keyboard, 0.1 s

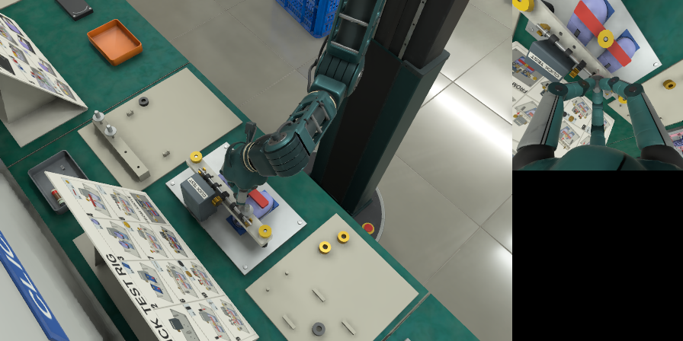R -6 907 476, -10 100 1, 82 9 -56, 6, tips 0 -13 152, 10 6 152, -9 5 152. Base. Camera 1051, 3 86 50, 100 -3 0

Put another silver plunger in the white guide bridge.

> f1 x6
